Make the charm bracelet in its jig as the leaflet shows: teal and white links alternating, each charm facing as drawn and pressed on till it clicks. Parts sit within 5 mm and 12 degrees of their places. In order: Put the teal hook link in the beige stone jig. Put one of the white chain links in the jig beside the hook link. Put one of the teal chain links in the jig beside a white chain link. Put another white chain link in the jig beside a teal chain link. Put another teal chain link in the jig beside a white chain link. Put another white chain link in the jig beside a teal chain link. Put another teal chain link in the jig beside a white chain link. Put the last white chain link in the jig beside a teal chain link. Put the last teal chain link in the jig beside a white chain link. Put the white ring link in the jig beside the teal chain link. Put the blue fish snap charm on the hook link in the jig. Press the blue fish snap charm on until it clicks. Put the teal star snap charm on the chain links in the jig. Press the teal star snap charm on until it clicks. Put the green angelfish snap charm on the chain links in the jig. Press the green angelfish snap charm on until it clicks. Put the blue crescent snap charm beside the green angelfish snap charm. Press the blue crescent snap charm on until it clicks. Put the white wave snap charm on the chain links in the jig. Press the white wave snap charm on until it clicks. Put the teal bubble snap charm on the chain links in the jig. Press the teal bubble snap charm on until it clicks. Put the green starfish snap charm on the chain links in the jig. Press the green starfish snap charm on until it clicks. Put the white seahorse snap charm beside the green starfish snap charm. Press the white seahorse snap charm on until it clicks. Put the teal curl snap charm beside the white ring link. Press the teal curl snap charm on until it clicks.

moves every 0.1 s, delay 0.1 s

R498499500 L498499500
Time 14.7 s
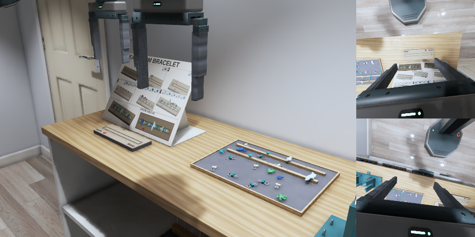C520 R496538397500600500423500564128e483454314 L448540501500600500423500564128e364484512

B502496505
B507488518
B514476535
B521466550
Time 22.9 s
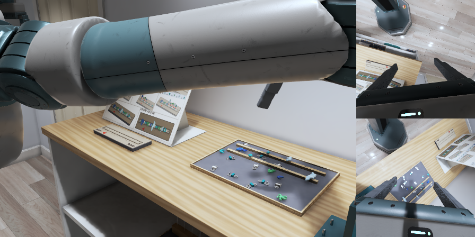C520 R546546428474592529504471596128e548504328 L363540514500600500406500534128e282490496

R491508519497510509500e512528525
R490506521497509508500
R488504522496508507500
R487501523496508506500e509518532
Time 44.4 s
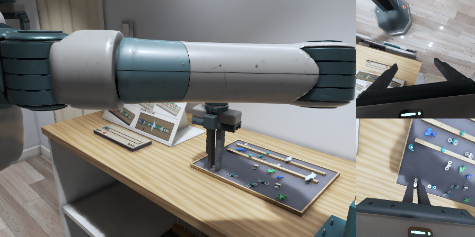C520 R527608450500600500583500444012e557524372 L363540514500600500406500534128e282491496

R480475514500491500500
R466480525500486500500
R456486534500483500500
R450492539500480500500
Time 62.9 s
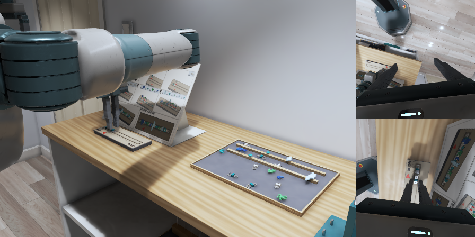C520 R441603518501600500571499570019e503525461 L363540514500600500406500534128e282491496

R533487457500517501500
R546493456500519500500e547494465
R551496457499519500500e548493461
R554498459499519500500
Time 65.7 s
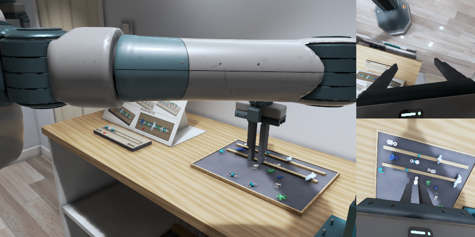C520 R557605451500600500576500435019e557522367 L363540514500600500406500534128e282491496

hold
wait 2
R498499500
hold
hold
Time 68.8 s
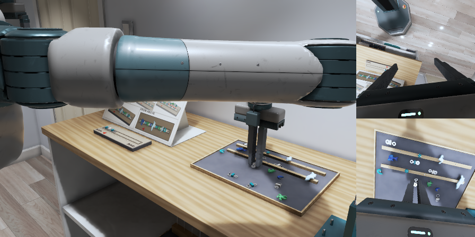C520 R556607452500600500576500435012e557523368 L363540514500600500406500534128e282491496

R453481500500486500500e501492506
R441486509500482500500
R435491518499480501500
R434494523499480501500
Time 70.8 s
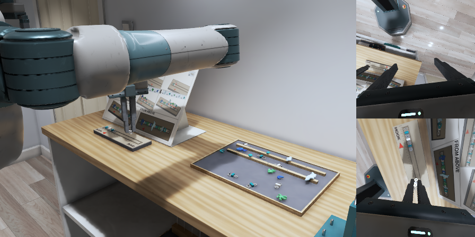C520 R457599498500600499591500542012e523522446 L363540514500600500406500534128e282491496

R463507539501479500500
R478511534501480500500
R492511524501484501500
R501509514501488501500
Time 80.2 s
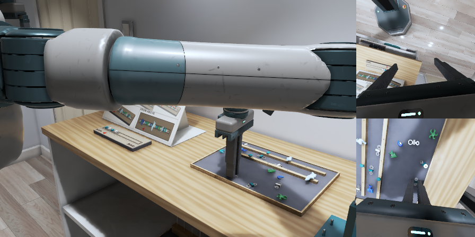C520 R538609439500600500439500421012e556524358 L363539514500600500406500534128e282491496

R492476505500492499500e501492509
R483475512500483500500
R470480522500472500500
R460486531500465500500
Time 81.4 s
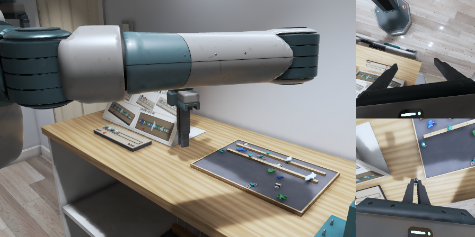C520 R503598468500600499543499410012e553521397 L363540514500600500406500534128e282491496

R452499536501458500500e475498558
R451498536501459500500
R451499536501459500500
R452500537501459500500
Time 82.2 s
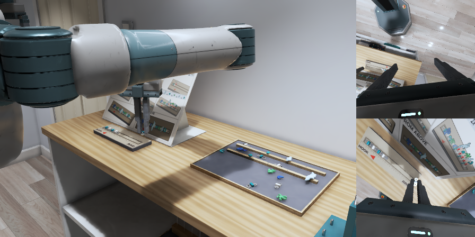C520 R469599494500600499599500488012e533521435 L363540514500600500406500534128e282490496

R453502536501459500500
R455504535501458500500
R461507529500458501500
R470510522500460501500
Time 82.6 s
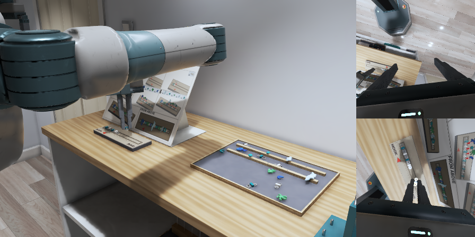C520 R453600507501600500593500537012e518521450 L363540514500600500406500534128e282491496

R482511513501467501500
R492509506501476500500
R498506501501486500500
hold
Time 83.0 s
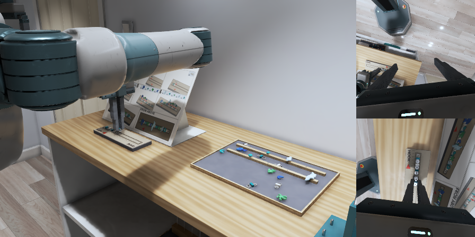C520 R447604512500600500572500569012e510524456 L363540514500600500406500534128e282491496

hold
hold
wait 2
R501499498
R502499498
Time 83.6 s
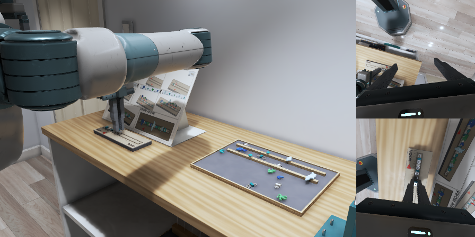C520 R447604512500600500570500571012e510525456 L363540514500600500406500534128e282491496

R503499498
R502499498
hold
hold
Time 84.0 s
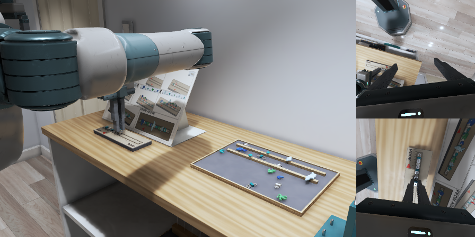C520 R447604512500600500570500571012e511525456 L363540514500600500406500534128e282491496

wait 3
R500500499
R500502499
R500505499
R501506498
R501505498
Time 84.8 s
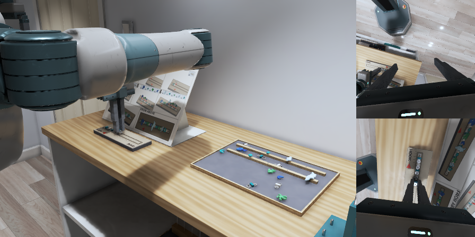C520 R447605512500600500570500571012e511525456 L363540514500600500406500534128e282491496

R501504499
hold
R500501499
R500500499
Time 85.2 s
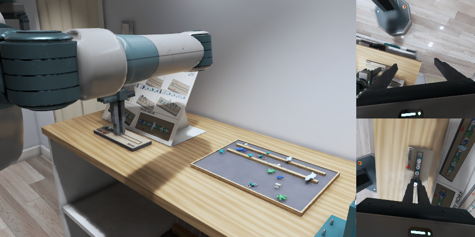C520 R447607512500600500570500571012e511526456 L363540514500600500406500534128e282491496

hold
hold
R500500499500500500510
R500500499500500500507
hold
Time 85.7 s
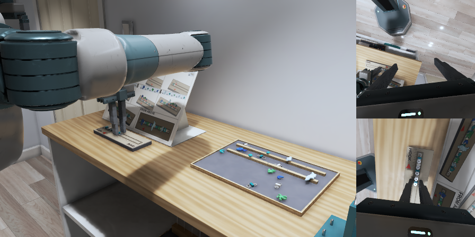C520 R447607512500600500570500571019e510526456 L363540514500600500406500534128e282491496

hold
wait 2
R501491499
R499484497500499500500
R490480486500496500500
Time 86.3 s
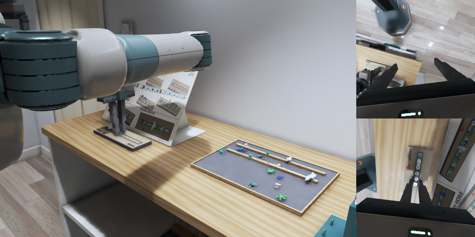C520 R447606512500600500570500571019e510526456 L363540514500600500406500534128e282491496

R481482472500492500500
R481484456500487500500
R489486445500484500500
R511489443500482501500
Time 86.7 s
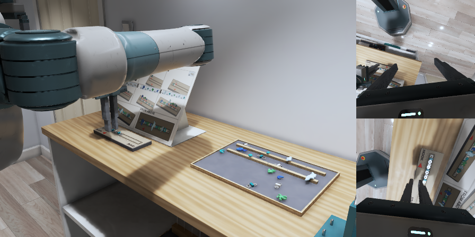C520 R442600502501600500562499578019e511522456 L362540514500600500406500534128e282491496

R532493446500481501500
R550496455499481501500e549496457
R559498463499481500500e549495451
R564499470499481500500
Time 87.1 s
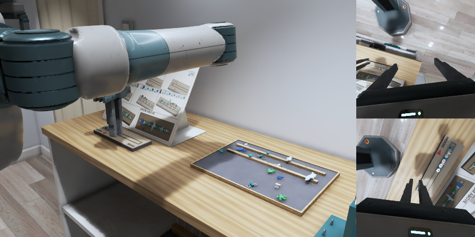C520 R452598485500600501543499590019e524521445 L363539514500600500406500534128e282491496

R566500475499480499500
R568500480499480499500
R569501484499481499500
R569501487499481500500e529500448
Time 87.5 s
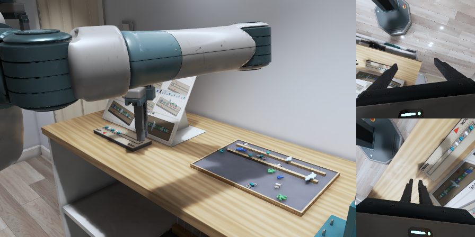C520 R478598476500600500518500598019e543520421 L363540514500600500406500534128e282491496

R569501489500481500500e525498449
R569501493500481500500
R570502495500481499500
R570502498500481499500
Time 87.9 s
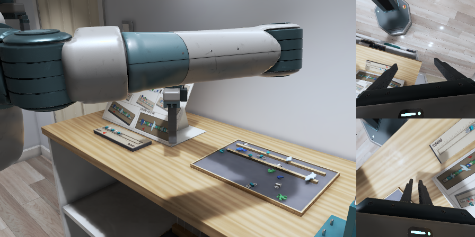C520 R499599473499600500498500600019e549519407 L363540514500600500406500534128e282491496

R570502501500481499500
R569503504500481499500
R568503508500480499500e505501487
R567504513500480499500e501501496
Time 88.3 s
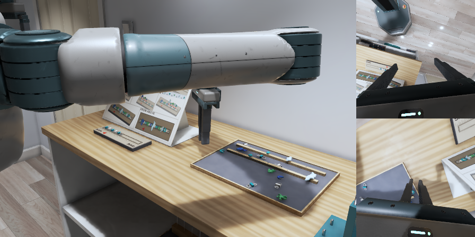C520 R524600474499600500476500597019e553521396 L363539514500600500406500534128e282491496

R566504518501481499500e499500505
R563506523501481499500
R559507528501481499500
R548508529500480499500
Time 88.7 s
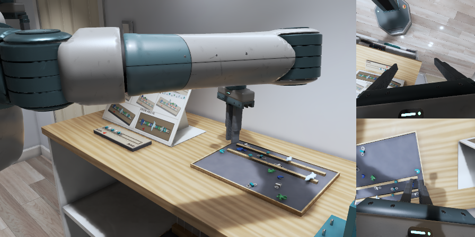C520 R547602480499600500454500589019e553521395 L363539514500600500406500534128e282491496

R536508528500481498500
R523506521501484498500
R513503514501489499500
R506501507501494499500
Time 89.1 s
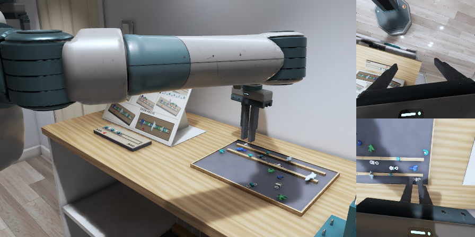C520 R559605489499600500436500577019e550523405 L363540514500600500406500534128e282491496

hold
hold
hold
hold
hold
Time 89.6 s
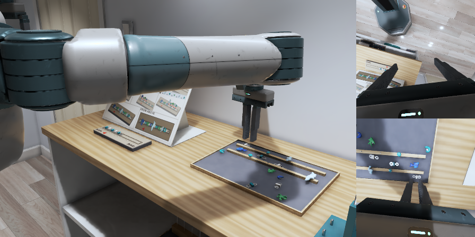C520 R560605490500600500434500575019e550524406 L363539514500600500406500534128e282491496

hold
R498498500
R497498500
hold
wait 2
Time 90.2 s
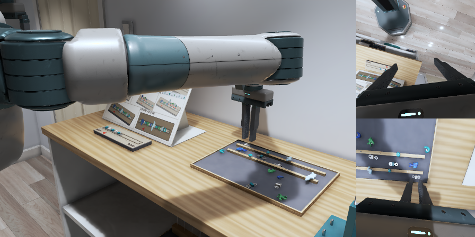C520 R560605491500600500434500575019e550523407 L363540514500600500406500534128e282491496

hold
R500500499500499500500
R500502499
R499504499
R499505499
R499506499
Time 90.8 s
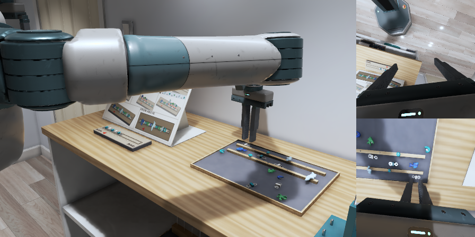C520 R560606490500600500433500574019e550524407 L363540514500600500406500534128e282491496

R500505499
R500504499
R499503500
hold
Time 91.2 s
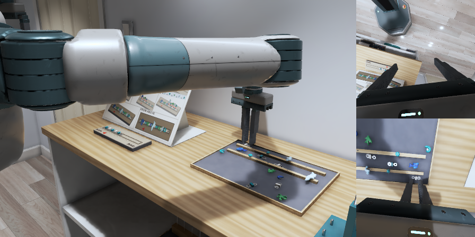C520 R560608490500600500433500574019e549525407 L363540514500600500406500534128e282491496

R499500499
hold
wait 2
R499499499500500500481
hold
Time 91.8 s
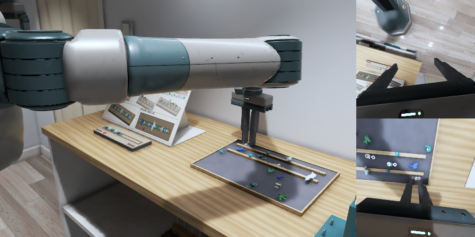C520 R560609490500600500433500574019e549525407 L363539514500600500406500534128e282491496

hold
hold
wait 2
R500490499
R498483498500501500500
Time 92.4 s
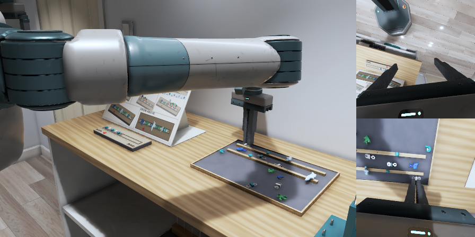C520 R560609490500600500433500574005e549525407 L363540514500600500406500534128e282491496

R488479488500508500500
R474481477500517500500
R460485468500526500500
R449487466500533500500e509491473
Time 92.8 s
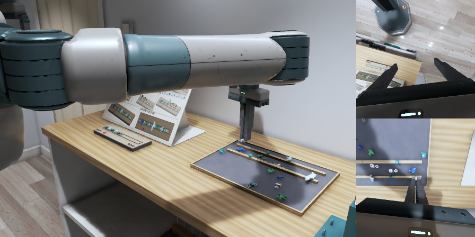C520 R555603486501600500443500582005e551523403 L363540514500600500406500534128e282491496

R441490469500537501500e507493480
R436492473500539501500e503495487
R433494478500540501500e500497499
R432495482499540501500e498499508
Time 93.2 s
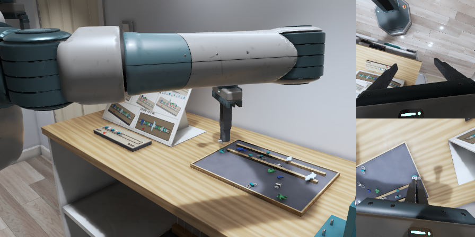C520 R535600476501600501483499598005e554520394 L363540514500600500406500534128e282491496

R430496486499540502500e496499515
R430497490500540502500e493500524
R430498493500540501500e490500531
R430498496500540501500e488500536
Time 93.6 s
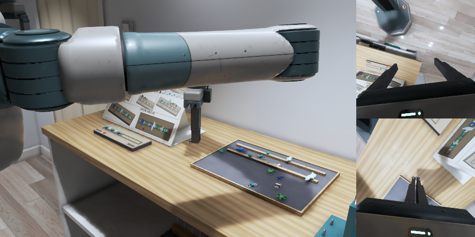C520 R511598472501600500530500595005e553519397 L363539514500600500406500534128e282491496

R430499499500540501500e483501544
R430498502500540501500e481501546
R430499504500539501500e476502552 Le502503502
R431500506500540501500e471503554
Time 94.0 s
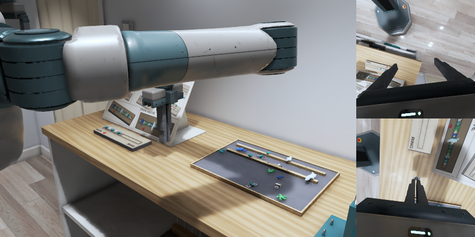C520 R487598472500600500571500571005e548519411 L363540514500600500406500534128e282491496

R431499509500540501500
R432500512500540501500
R433500517500540500500
R435501522500540500500
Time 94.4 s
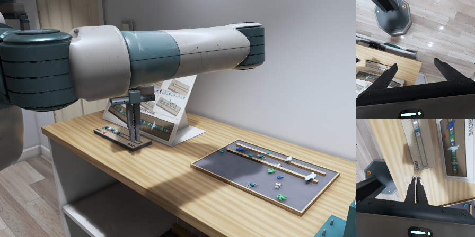C520 R464598476500600500595500530005e537520430 L363540514500600500406500534128e282492496

R440502529501540500500e451506551
R447504537501539500500e452505545
R467506547501539501500
R488509553501540501500
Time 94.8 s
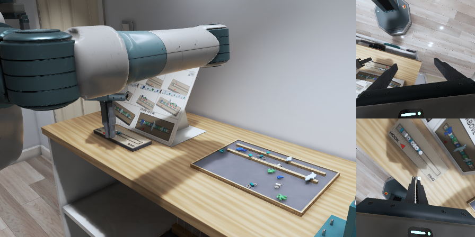C520 R443600487501600499599499483005e520522448 L363540514500600500406500534128e282492496

R508510548501540500500
R519510538502539500500
R520507524502532500500
R516504514501523500500
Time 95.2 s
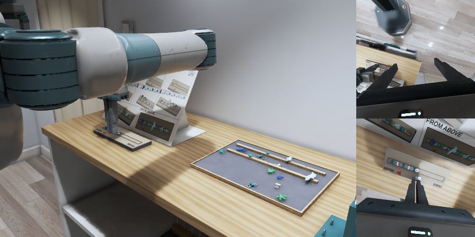C520 R445603503500600499580500440005e513525454 L363540514500600500406500534128e282492496

R508501506501513500500
hold
R501500500
hold
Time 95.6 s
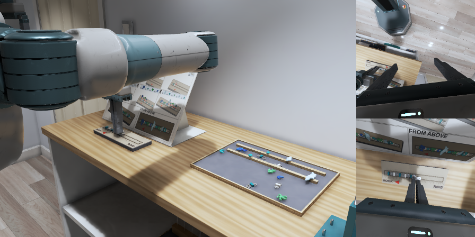C520 R447604506500600500570500429005e514526454 L363540514500600500406500534128e282492496

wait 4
R501499498
R502499498
hold
hold
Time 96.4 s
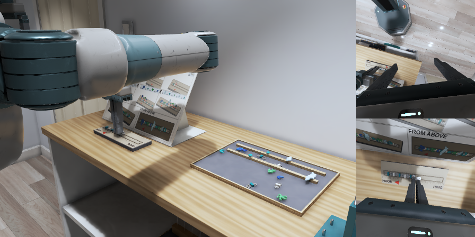C520 R448604506500600500570500429005e514526453 L363540514500600500406500534128e282492496

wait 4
R501502499
R501504499
R501506499
R501505499
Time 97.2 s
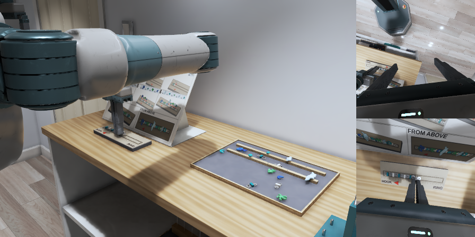C520 R448605506500600500570500429005e514527453 L363540514500600500406500534128e282492496

R500504499
R500503499
R499502499
hold
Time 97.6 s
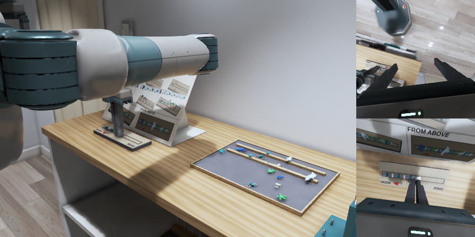C520 R448607506500600500570500429005e514528453 L363540514500600500406500534128e282492496

hold
hold
R501500499500500500510
R501500499500500500504
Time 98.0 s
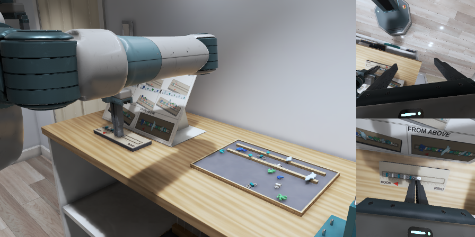C520 R448607506500600500570500429010e514528453 L363540514500600500406500534128e282492496

hold
hold
hold
hold
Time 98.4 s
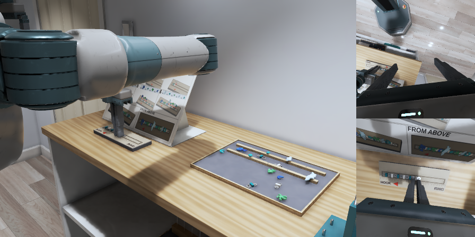C520 R448607506500600500570500429008e514528454 L363540514500600500406500534128e282492496

R500491499
R502483497
R509476491500501500500
R520476483500502500500
R534481473500504500500e531487474 Le502500501
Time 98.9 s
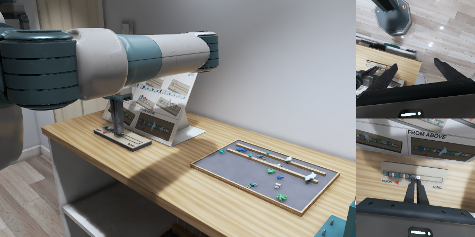C520 R449603505500600500570500428008e515526453 L363540514500600500406500534128e282492496

R545488465500505500500e539490465
R551494460500506500500
R553496458499506500500
R553498457499506500500
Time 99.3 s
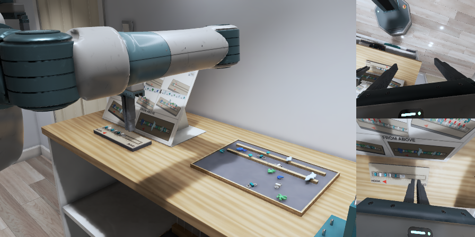C520 R462598495500600501566500425008e528522441 L363540514500600500406500534128e282492496

R553499457499506500500
R553500457499507500500
R553500458499507500500e533497443
R553500458500506500500
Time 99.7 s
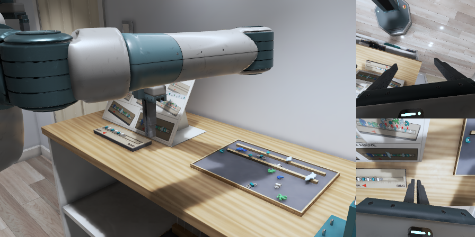C520 R480598480500600500560500420008e542522422 L363540514500600500406500534128e282492496

R552500458500506500500
R552501458500506500500
R552501458499507500500
R553501458499506500500
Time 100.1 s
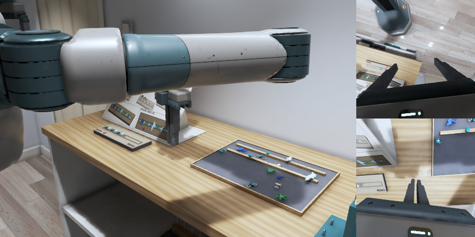C520 R499598466500600501554501416008e552521400 L363540514500600500406500534128e282492496

R552501458499506499500
R552501458500506499500
R552502458500506499500e505497439
R552502458500507500500
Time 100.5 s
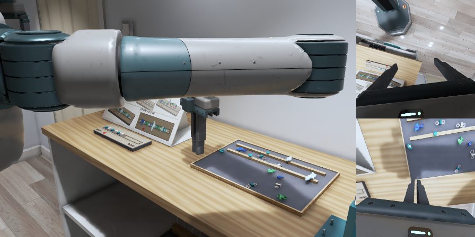C520 R517599452500600500547500412008e556522376 L363539514500600500406500534128e282492496

R552503459500507500500
R551504459500506500500
R550505460500506499500
R543508466499506499500
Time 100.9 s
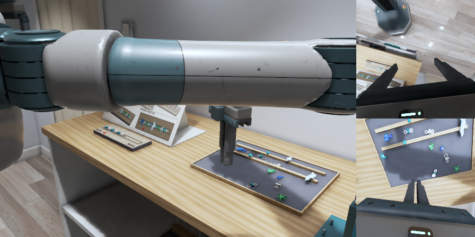C520 R535600437499600501540501408008e556522355 L363539514500600500406500534128e282492496

R533510473499506499500
R520511483500505499500
R509510491500504499500
R503506497
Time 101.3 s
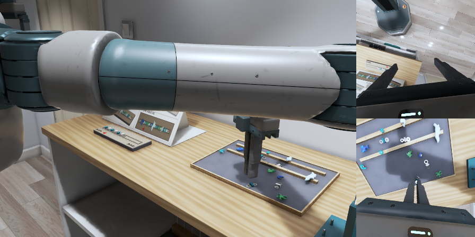C520 R549604427500600500533500406008e554522343 L363539514500600500406500534128e282492496

R500502499
hold
hold
hold
L499499499
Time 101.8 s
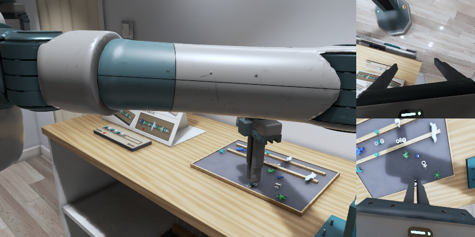C520 R549605426500600500532500405008e554522343 L363539514500600500406500534128e282492496

R498499500
hold
hold
R498498500
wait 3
